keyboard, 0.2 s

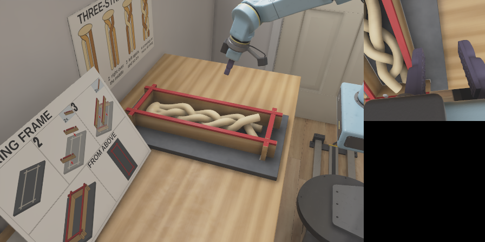R 149 525 939, -23 97 9, 34 0 94, 37. Base. Camera 687, 0 62 79, 100 0 0

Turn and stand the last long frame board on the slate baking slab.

> d22 r17 w20 z34
